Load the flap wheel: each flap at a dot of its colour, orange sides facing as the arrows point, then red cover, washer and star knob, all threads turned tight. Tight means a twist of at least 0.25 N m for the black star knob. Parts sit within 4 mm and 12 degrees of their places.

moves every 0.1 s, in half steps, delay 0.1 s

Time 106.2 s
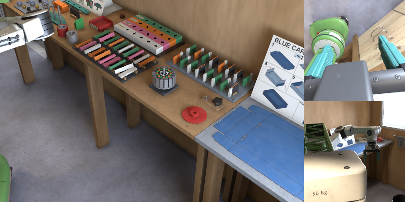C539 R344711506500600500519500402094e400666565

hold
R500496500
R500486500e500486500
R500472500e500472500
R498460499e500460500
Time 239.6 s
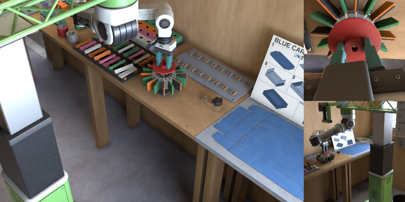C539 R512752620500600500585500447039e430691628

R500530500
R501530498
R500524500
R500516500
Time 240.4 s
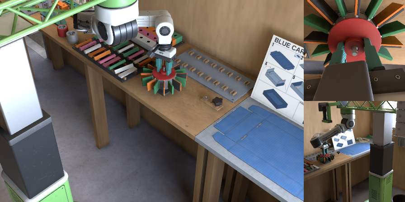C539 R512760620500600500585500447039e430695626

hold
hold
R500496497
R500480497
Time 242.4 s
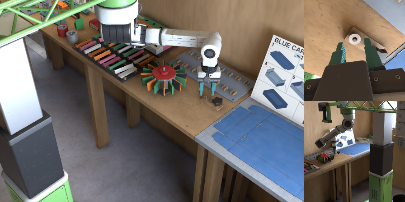C539 R559772595500600500600500496040e482714625

hold
hold
R500516503
R500532503
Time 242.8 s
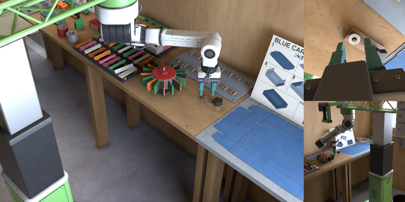C539 R559773595500600500600500496040e482714625

R500534503
R500522500500500500460
R500510500
hold
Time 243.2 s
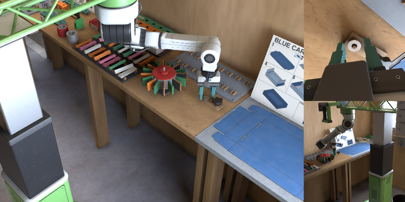C539 R559779596500600500600500496040e481716623

hold
hold
hold
R500496500
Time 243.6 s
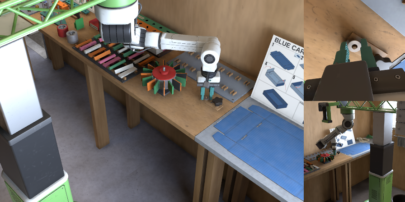C539 R559779596500600500600500496026e481716623

R499482502
R496464502
R485434507e492472521
R470410515e481460531
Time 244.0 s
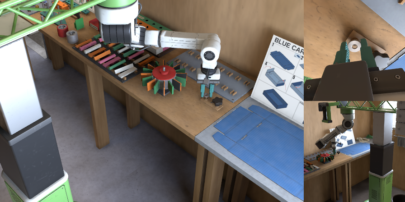C539 R559774596500600500600500496026e481715624

R446398528e455456532
R425404538e434440539
R405428548e406430537
R392458556e383444518
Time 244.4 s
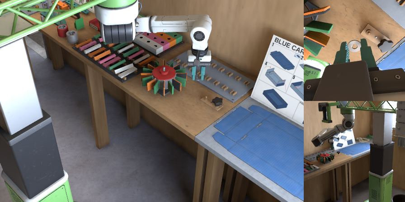C539 R546754603501600500600499496026e471705631

R385482559e367464495
R389494557
R403500552
R423504541
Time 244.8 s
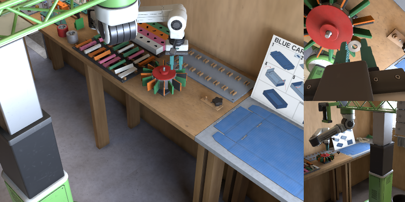C539 R523750614501600500600499496026e445697632

R446508528
R467512516
R485510507
R496504502
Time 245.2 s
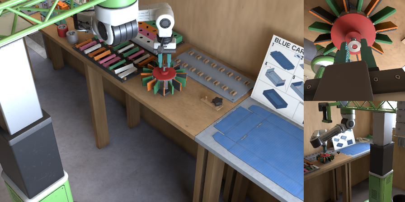C539 R513752620500600500600500496026e430695626

hold
hold
R500502500
R500506500
R500512500
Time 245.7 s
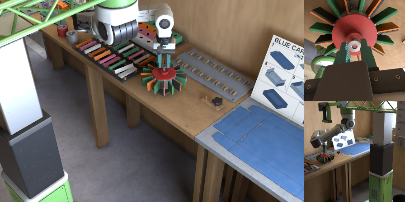C539 R512752620500600500600500496026e430695626

R500514500
R500516500
R500518500e503502500
R500514500
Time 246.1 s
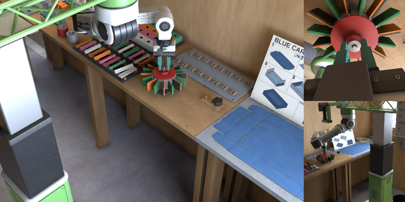C539 R512756620500600500600500496026e430697625

R500508500502500501512
hold
hold
hold
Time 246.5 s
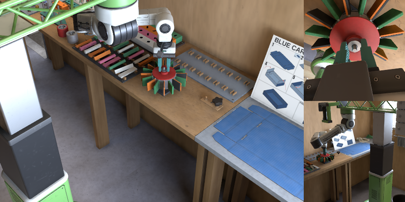C539 R512757620500600500600500496030e430697625

hold
hold
R500498500
R501484498
R504468498
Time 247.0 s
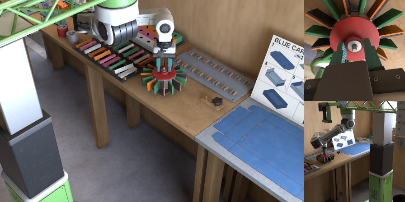C539 R512757620500600500600500496038e430697625

R514462490
R528468481498502499524
R553482466500504500500
R572494453500504500500e587512529
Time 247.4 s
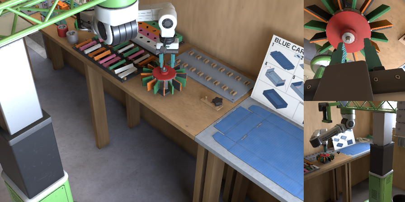C539 R517750617500600500600500495038e434695628

R592500442500506500500e613514530
R602502435500508500500
R610508430500508500500
R611520429500508500500e638524499
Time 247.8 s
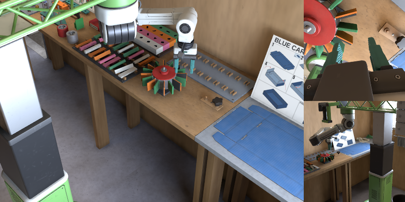C539 R537750605500600500600500490059e456698634

R608538429500508500500e630526486
R604556431501508498500e619530473
R592566442500506497500e597532466
R575564452500506497500e576528465
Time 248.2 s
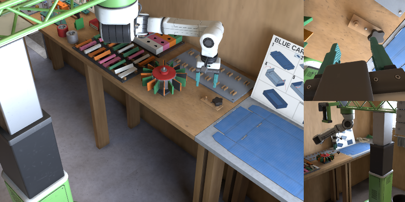C539 R559759590499600500599501485062e485704631

R552550468
R531532480
R515516493
R504504498500502500500
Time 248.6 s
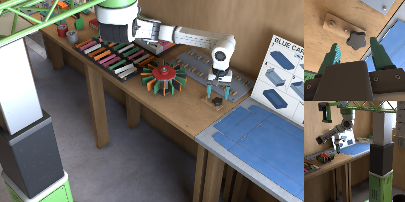C539 R569769584500600500599500483062e497709625

hold
R499498502
hold
hold
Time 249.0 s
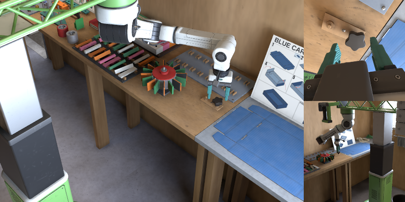C539 R569769584500600500598500482062e497709625

R500520500
R501538498500502500500
R501538498
R501526498500502500460
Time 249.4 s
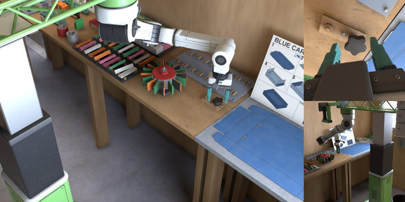C539 R569774584500600500598500481062e497711624

R500512500501500498460
R500504500500500500460
R500500500500500500500
R500500500500500500460
